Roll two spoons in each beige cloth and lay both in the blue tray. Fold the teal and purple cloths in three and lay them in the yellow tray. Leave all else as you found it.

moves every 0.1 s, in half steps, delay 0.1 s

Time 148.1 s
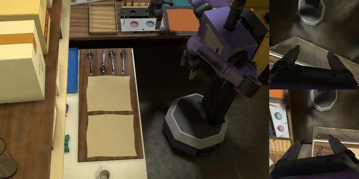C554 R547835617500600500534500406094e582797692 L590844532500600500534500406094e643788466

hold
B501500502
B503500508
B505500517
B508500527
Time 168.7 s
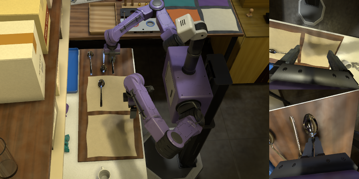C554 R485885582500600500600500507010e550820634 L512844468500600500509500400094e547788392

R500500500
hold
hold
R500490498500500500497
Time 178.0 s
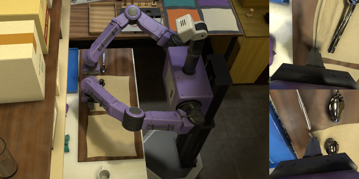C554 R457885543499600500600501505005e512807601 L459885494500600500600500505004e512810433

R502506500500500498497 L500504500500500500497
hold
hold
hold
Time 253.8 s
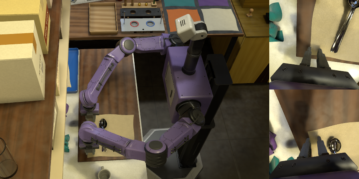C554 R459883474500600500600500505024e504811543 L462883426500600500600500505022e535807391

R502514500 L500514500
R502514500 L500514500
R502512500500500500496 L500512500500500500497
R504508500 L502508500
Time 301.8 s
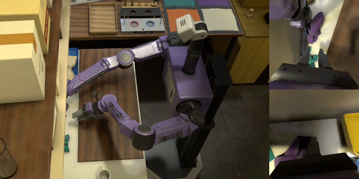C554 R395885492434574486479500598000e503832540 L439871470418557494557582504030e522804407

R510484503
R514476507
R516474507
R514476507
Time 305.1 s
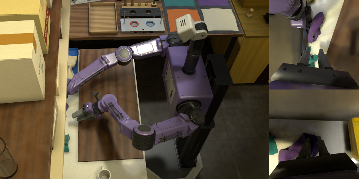C554 R395885489435572476465500594026e501831546 L439871470418557494557582504030e522804407

hold
R498504506500500498496
hold
R498506506500500500496
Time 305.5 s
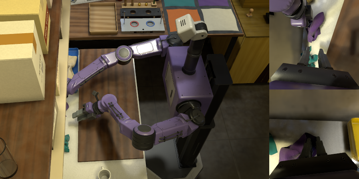C554 R395885489435572476465500594018e501831546 L439871470418557494557582504030e522804407

hold
R500504504502500500496
hold
R500506502502500498497
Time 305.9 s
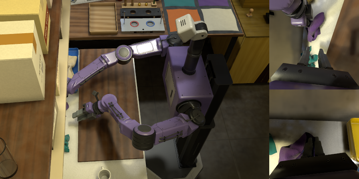C554 R395885490434572476465500594010e501831547 L439871470418557494557582504030e522804407

hold
R500504500500500498497
hold
hold
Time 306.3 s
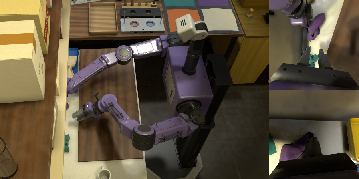C554 R395885490435572476465500594002e501831546 L439871470418557494557582504030e522804407

hold
hold
R504496502500500500505 L502498496512504497500
R508488503 L506496494522506493500
R512476507498498502500 L509494487531510490500
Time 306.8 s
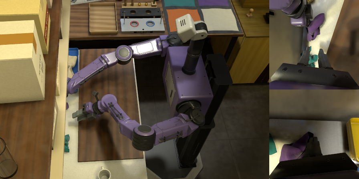C554 R395885490435572476465500594002e501830548 L440871470419558497558581506030e523805405

R516464507498494504500e490464561 L513490485533510490500
R523458511496492506500 L517488481535510490500
R527454512494490506500 L519486481535512488503
R529452514495488508500 L519486479535512488500
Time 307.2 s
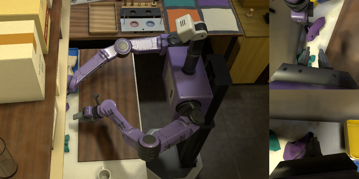C554 R398879491434570473462500593002e499824557 L442870467423562513563575517033e530809395

R535452516494488506500 L521484479535512488500
R541454517494488506500 L525482478537510488500
R547454521494488506500 L527480480537510490500
R558458522494488506500 L529478482537510490500
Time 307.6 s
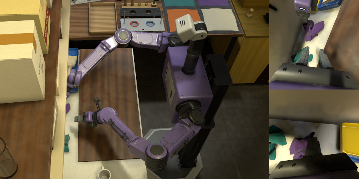C554 R404872494433566466456501590002e500816569 L445867464428563529569567527033e538812386

R564460528494488506500e519458585 L531478486535512490500
R574464531494490506500e526462591 L531476488535512488500
R578464533494490506500e530468592 L532476494535512488500
R584462533495488508500e534474592 L532474498535512488500
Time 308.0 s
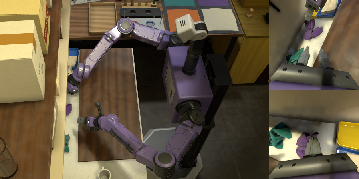C554 R414866498432562461451502587002e503809582 L450864462434560545575556535033e546814380

R586460533495488508500 L534474502535510490503
R586454533495488508500 L534476504535510488500
R584448531494488506500 L534476506537510488500
R584442529494488506500 L535476508537510488500
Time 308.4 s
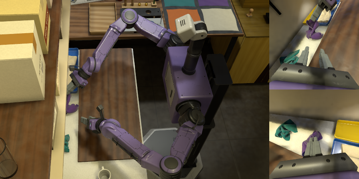C554 R427859504432558455446502584002e509805596 L455860462440554559580545540036e552817377

R582438527494488506500e551484573 L535476510537512490500
R582434525496490506500e552488569 L535478512535512490500
R578430523497490508500 L533478514535512488500
R571426520497490508500 L531480514535510488500
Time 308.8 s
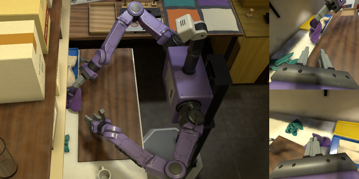C554 R440850508433554450441503581002e517803607 L461857464447545572585532542036e556822374

R565424516495488508500 L529480516537510488503
R559420514494488506500 L527482516537510488500
R555418513494488506500 L525484516537512488500
R551414511494488506500 L521484517535512490500
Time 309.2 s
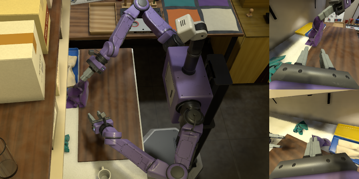C554 R450838510434550444436502577002e525801615 L465854466454533582589518542039e559827373

R547414509495488508500 L519488515535512490500
R539412508495488508500e536494524 L517488515535510490500
R530414506495488508500e529496520 L515490513535510490500e498540502
R522418503494490506500e523496517 L509494509528508492500e498534502
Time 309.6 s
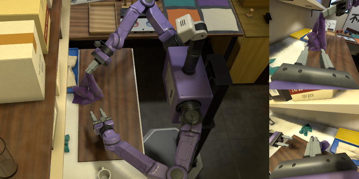C554 R456824512435545439432502573002e532799619 L468852469461520590592505539039e559832373

R516422501494488506500 L504496504e500524502
R510426501495488508500
R508430502495488508500
R506434502495490508500
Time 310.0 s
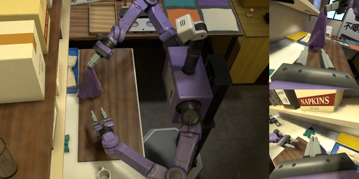C554 R458813512438541434427501569002e534799621 L468852469463514592593500537039e559835374

R506440500495490508500
R504446500
R502452500
R502458500
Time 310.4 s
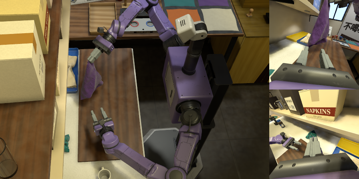C554 R459804512439538430425500566002e535798621 L468852469463514592593500537039e559835374

R502464500
R502476500
R500488500
hold
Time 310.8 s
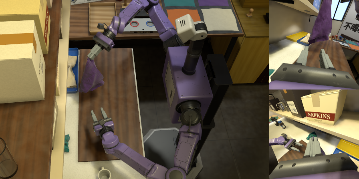C554 R459800512439537430425500566002e535797620 L468852469463514592593500537039e559835374

hold
hold
hold
hold
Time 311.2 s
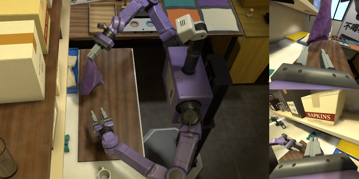C554 R459799512439537430425500566002e535797620 L468852469463514592593500537039e559835374

hold
hold
hold
hold
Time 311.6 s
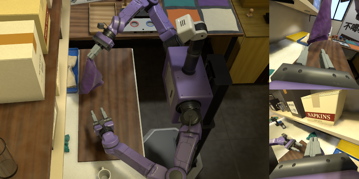C554 R459799512439537430425500566002e535797620 L468852469463514592593500537039e559835374

hold
hold
hold
hold
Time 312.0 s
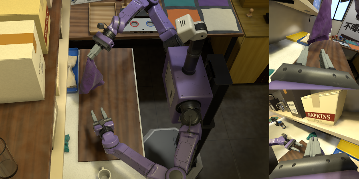C554 R459799512439537430425500566002e535797620 L468852469463514592593500537039e559835374

hold
hold
hold
hold
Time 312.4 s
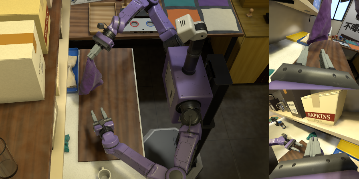C554 R459799512439537430425500566002e535797620 L468852469463514592593500537039e559835374

hold
hold
hold
hold
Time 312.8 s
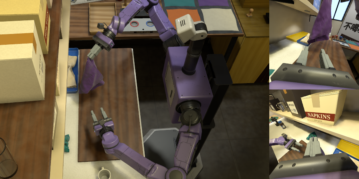C554 R459799512439537430425500566002e535797620 L468852469463514592593500537039e559835374

hold
hold
hold
hold
